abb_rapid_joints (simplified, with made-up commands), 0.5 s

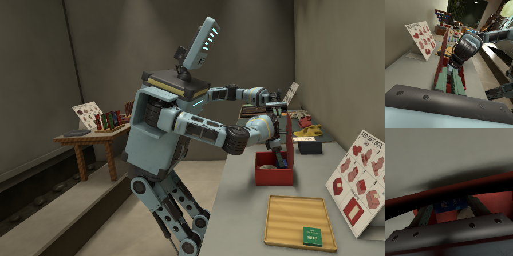R joints 92 0 -80 75 51 -88 69, 538 65 49, 25 1 -97, 5 -100 1, 79. L joints 108 64 -93 92 -16 56 -90, 530 221 249, 8 -96 -26, -100 -8 0, 11. Torso joints 421. Base. Camera 535 -1250 546, -31 93 -22, 95 29 -11
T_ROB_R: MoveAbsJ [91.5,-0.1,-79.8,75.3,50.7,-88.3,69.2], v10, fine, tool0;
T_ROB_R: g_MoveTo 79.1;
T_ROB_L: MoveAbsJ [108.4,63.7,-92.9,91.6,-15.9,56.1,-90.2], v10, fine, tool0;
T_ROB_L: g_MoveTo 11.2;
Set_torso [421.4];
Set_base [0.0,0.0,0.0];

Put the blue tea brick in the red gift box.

T_ROB_R: MoveAbsJ [89.3,-0.1,-80.8,73.7,48.7,-85.4,68.7], v60, fine, tool0;
T_ROB_R: g_MoveTo 94.1;
T_ROB_L: MoveAbsJ [108.5,63.7,-92.8,91.6,-15.9,56.1,-90.2], v10, fine, tool0;
Set_base [0.1,-0.1,0.0];
